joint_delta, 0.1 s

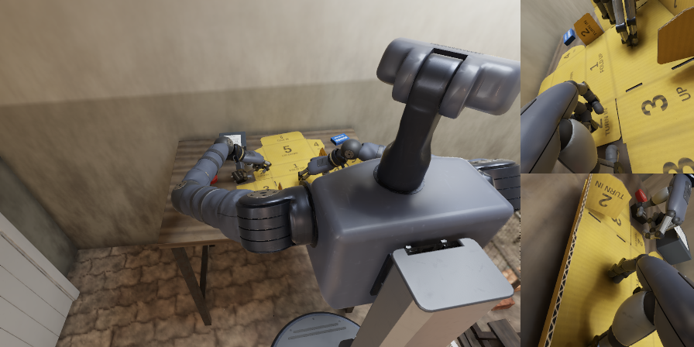R joints 47 32 -68 92 60 -49 -28, 529 -42 15, 21 -4 -98, 23 97 1, 90, tips 9 -5 124, 20 102 124, 6 98 125, -10 41 64, -22 40 58. L joints 55 36 -65 64 101 -57 -64, 601 180 22, 2 -7 -100, -27 96 -7, 29, tips 16 -16 107, 16 -77 107, 6 -44 74, -10 -40 66, -21 -39 60. Torso joints 771. Base. Camera -278 274 873, 72 -9 -69, -16 -99 -4

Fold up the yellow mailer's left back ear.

R492496491476513506477497t506501501i504495502m501500500r500500499l500500500 L498501496508470545573499t499500500i499500500m500500500r500500499l500500500 T499 B500500500
